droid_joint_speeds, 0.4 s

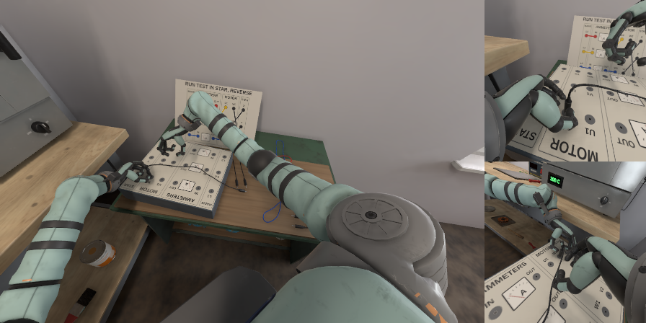R joints 61 23 -11 60 111 -112 11, 581 -106 173, -40 25 -88, 53 85 0, 12, tips 14 22 90, 14 57 92, 5 37 63. L joints 49 14 -22 68 76 -57 39, 611 -16 101, -17 -73 -66, -98 21 1, 11, tips 14 -22 91, 14 -57 92, 5 -36 61. Torso joints 216. Base. Head -36 41. Camera 145 -49 611, 50 -44 -75, -57 -81 9

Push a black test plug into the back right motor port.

[0.00, 0.00, 0.00, -0.01, 0.00, 0.00, 0.00, 0.85, 0.000, 0.000, 0.000, 0.000, 0.000, 0.000, 0.000, 0.000, 0.000, 0.00, 0.00, 0.00, -0.01, 0.01, 0.00, -0.02, 0.87, 0.001, -0.007, -0.002, 0.001, 0.011, -0.001, 0.000, 0.000, 0.000, 0.001, 0.000, 0.000, 0.000, 0.00, 0.00]
